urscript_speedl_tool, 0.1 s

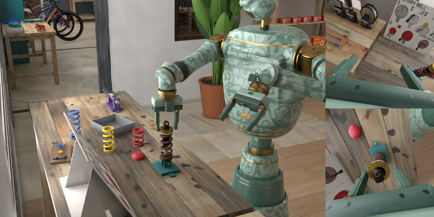R 11 562 1379, -2 100 1, 96 2 28, 62. L 240 472 1198, -60 65 -46, -61 0 80, 110. Base. Camera 745, 0 33 94, 100 1 0

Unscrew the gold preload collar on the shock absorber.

speedl(in_tool([0.002, 0.000, -0.004, 0.00, 0.01, 1.93]), a=5) # right
rq_move(112) # right
speedl(in_tool([0.000, 0.000, 0.000, 0.00, 0.00, 0.00]), a=5) # left
rq_move(0) # left
set_base([0.000, 0.000, 0.00])
